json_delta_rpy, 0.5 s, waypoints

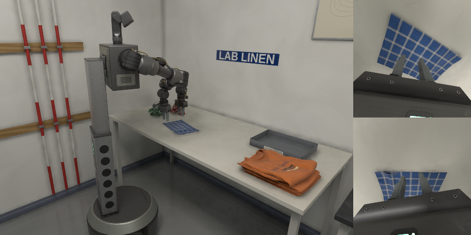R 399 37 98, 12 4 -99, -29 96 0, 34. L 559 87 99, -1 -1 -100, 28 -96 1, 35. Base. Camera -329 -1656 736, 41 85 -32, 90 -44 1

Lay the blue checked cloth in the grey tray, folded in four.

{"right": {"position": {"x": 1.7, "y": -3.0, "z": -0.5}, "rotation": {"roll": 0.1, "pitch": 0.6, "yaw": -0.5}}, "left": {"position": {"x": 1.4, "y": -3.7, "z": -0.8}, "rotation": {"roll": 0.0, "pitch": 0.1, "yaw": -0.5}}, "base": {"forward": 33.0, "left": -3.8, "turn_left": -13.4}}
